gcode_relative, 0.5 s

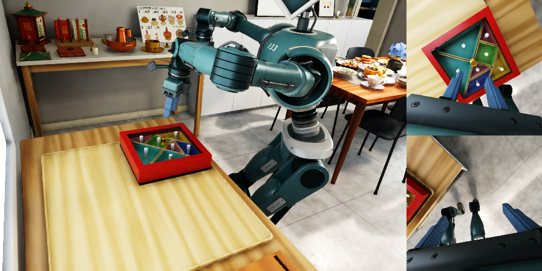R 373 -185 236, 0 0 -100, 0 -100 0, 110. L 430 191 195, 17 -3 -98, -18 -98 0, 44. Base. Camera 255 1090 617, 6 -87 -49, -99 -11 8

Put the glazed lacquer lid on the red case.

T2 G91 G1 X-25.7 Y2.9 Z0.7
